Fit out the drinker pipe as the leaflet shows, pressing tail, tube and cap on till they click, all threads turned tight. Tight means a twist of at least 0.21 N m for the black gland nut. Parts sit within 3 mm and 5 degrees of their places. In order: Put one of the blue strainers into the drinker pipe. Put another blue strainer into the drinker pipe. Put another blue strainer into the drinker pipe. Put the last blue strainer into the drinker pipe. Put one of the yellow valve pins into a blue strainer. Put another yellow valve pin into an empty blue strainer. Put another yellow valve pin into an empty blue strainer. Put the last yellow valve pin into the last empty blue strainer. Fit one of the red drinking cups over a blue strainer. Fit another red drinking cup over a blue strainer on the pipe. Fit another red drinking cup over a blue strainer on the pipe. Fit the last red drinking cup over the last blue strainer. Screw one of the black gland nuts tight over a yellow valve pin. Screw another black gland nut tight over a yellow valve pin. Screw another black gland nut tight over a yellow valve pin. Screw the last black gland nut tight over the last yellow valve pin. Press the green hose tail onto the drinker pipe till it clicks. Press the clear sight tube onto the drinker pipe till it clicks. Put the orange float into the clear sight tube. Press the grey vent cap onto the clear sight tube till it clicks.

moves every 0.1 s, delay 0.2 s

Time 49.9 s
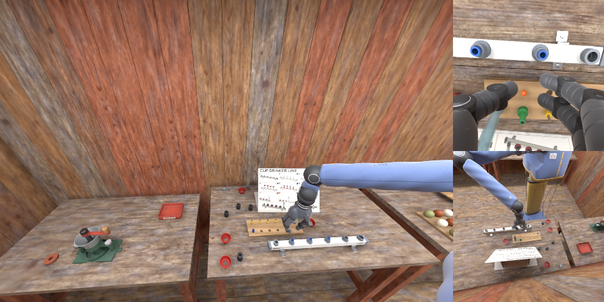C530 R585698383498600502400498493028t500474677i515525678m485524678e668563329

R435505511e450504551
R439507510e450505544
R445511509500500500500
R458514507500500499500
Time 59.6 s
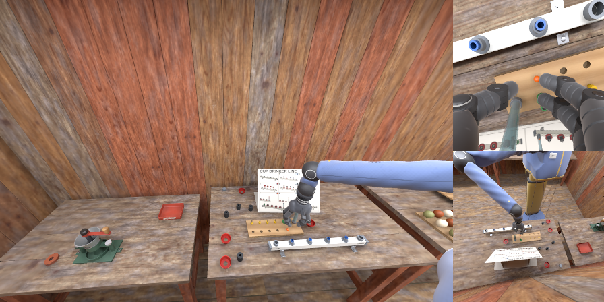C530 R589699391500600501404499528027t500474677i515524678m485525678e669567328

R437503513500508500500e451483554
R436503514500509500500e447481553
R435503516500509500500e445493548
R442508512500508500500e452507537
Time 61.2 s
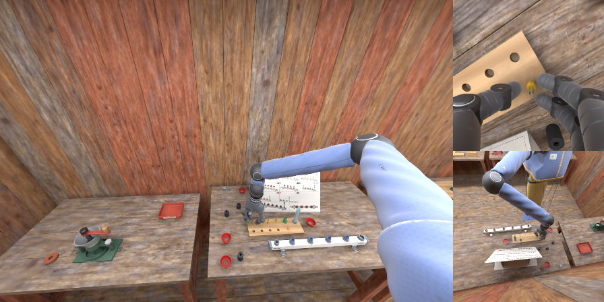C530 R537712402500600500414500551018t500480677i515520678m485520678e624571369

Rt500506500i500495500m500495500
Rt500506500i500495500m500495500
Rt500506500i500495500m500495500
Rt500501500i500495500m500499500
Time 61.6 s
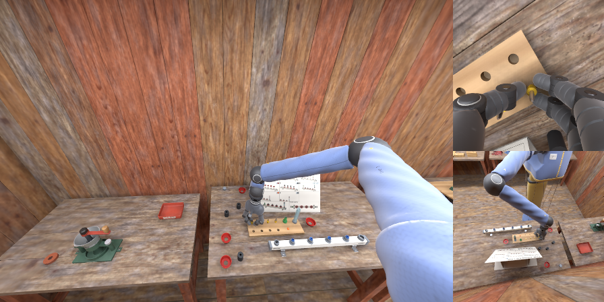C530 R537715401500600500414500551007t500486677i515515678m485515678e623573369

Ri500495500
Rt500503499i500499500m500498499
hold
hold
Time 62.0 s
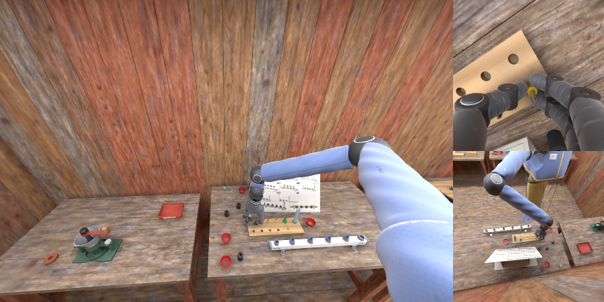C530 R537715402500600500414500551002t500488677i515510678m485514678e623572369

Ri500500499
hold
hold
R499493499e500496500
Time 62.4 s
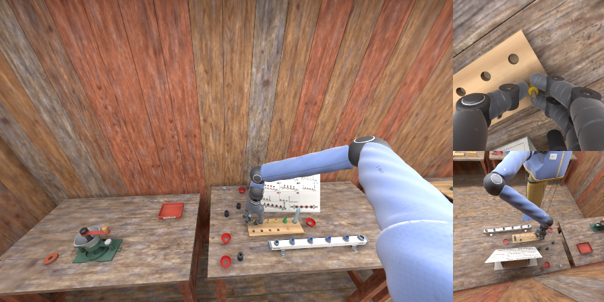C530 R537715402500600500414500551001t500489677i515511678m485514678e623572369

R500487499e502493499
R501482498e506492497
R505481494e511493494
R516479487500500501500e523490486
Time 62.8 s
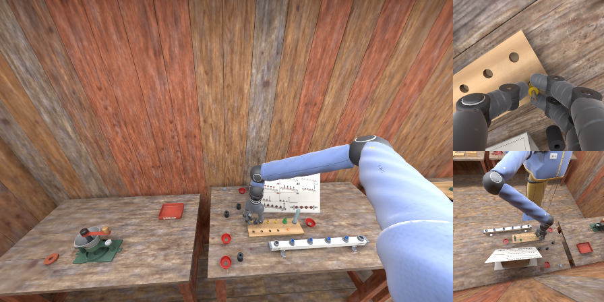C530 R537711401500600500414500551001t500489677i515511678m485514678e624570368

R528479480500500502500e535488477
R538482472500500502500
R545485468500500502500
R548488465500500502500
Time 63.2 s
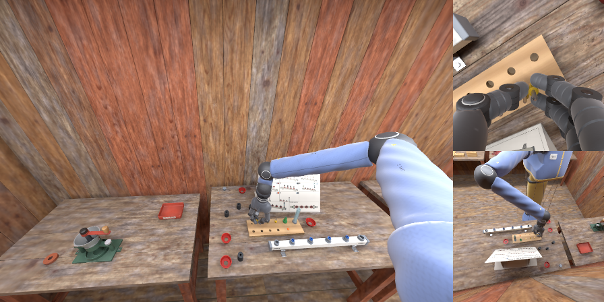C530 R546704396498600501414498551001t500489677i515511678m485514678e634566363

R547489465500500502500
R546489466499500502500e547497449
R545489467499500502500e544497446
R540490470e539500449
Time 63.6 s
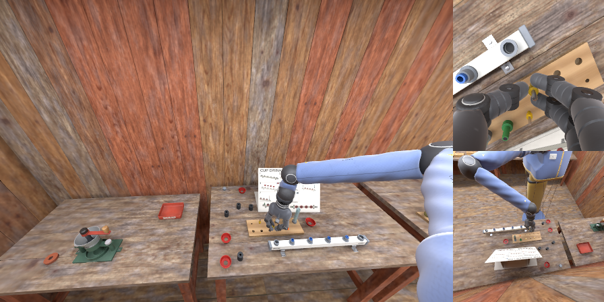C530 R566699382495600502414495551001t500489677i515511678m485514678e655565344

R535492474500500501500e531502453
R524494482
R515496488
R507497494499500500500
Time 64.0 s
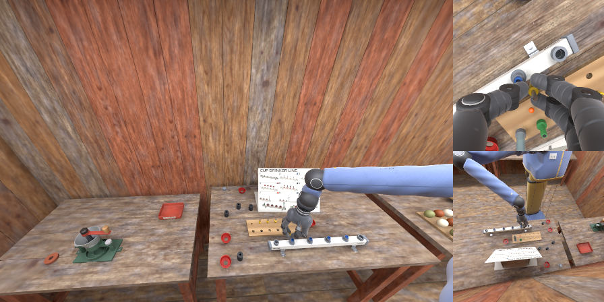C530 R584695371492600502414493551001t500489677i515511678m485514678e674564319

hold
hold
hold
R499499499501500498500
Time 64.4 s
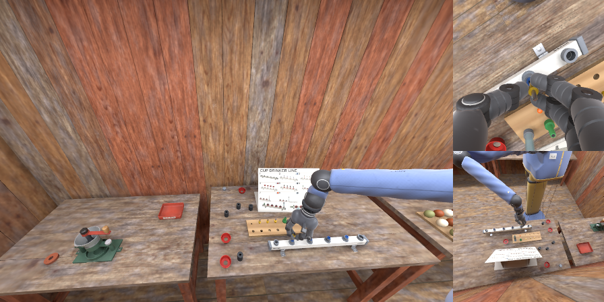C530 R586695369492600501414493551001t500489677i515511678m485514678e676565317

R499500499502500497500
R499503498
R499505498
R499506499500500499500
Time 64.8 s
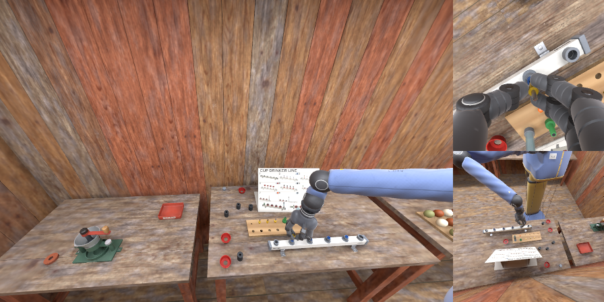C530 R586696369495600502414494551001t500489677i515511678m485514678e675565318

R499507499
R499509499
R499511499
R499507499
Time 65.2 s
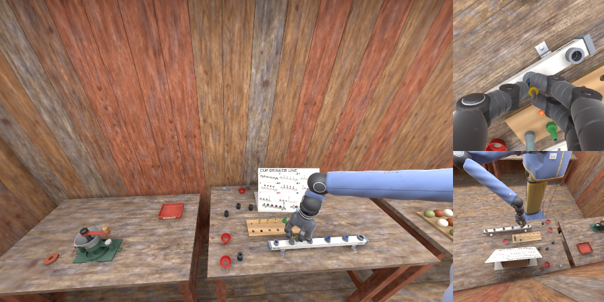C530 R586699369496600502414495551001t500489677i515511678m485514678e674565320

hold
hold
hold
Rt500501499
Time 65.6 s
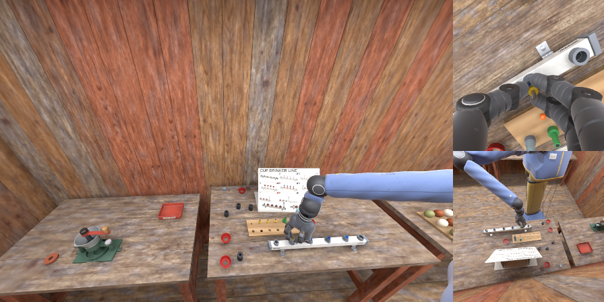C530 R586702369496600502414495551001t500489677i515511678m485514678e673566321

Rt500498499i500502500m500500499
Rt500493499i500505500m500503499
Rt500492500i500506500m500504500
Ri500506500
Ri500503500
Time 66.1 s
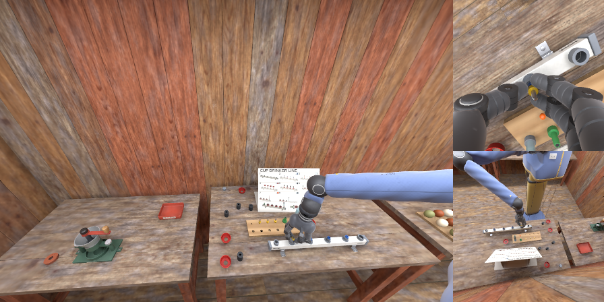C530 R586702369495600502414495551007t500485676i515514678m485515678e673566321

hold
hold
R499493499t500493500i500507500m500507500
R499486499
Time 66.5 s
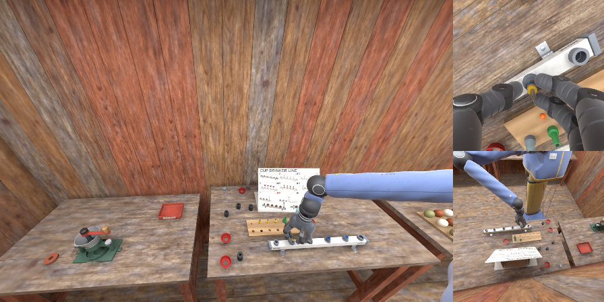C530 R586702369495600502414495551015t500481677i515518678m485518678e673566321

R499480498
R499476499
R495475503e501492500
R488477509
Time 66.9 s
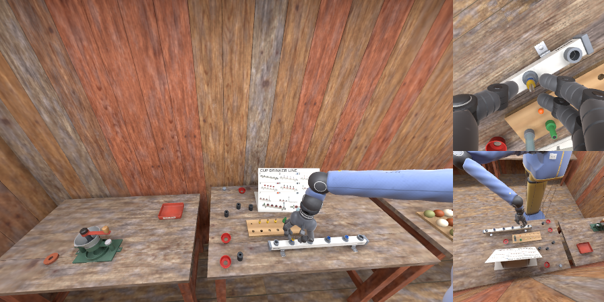C530 R586696369495600502414495551028t500474677i515524678m485524678e675565319

R478488519499500499500
R469500528499500498500
R461511535499500498500e462499554
R458517539500500498500e457502555
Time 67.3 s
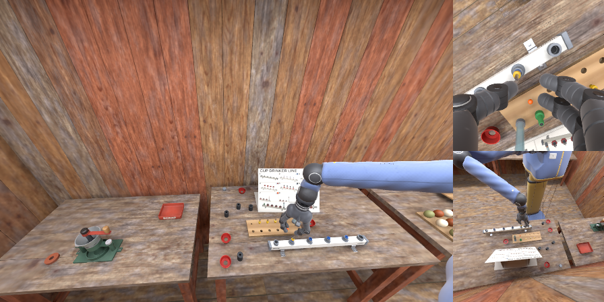C530 R579690376496600502414495551028t500474677i515525678m485525678e671563324

R457521539500500498500e453505553
R458522538e453507547
R462521534500500499500
R468520528
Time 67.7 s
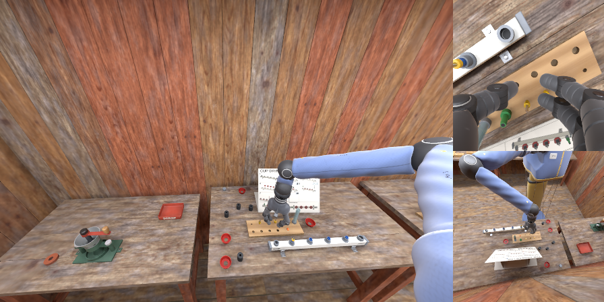C530 R562698391499600500414499551028t500474677i515525678m485525678e652563347

R479517519501500499500
R489514509
R495506503
hold
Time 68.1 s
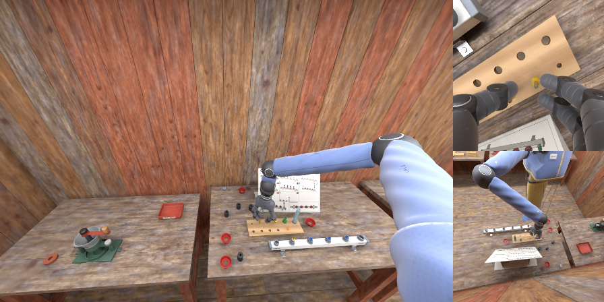C530 R550707402501600500414501551028t500474677i515525678m485525678e636567361

hold
hold
R499507499t500505500i500496500m500496500
R498514499m500495500
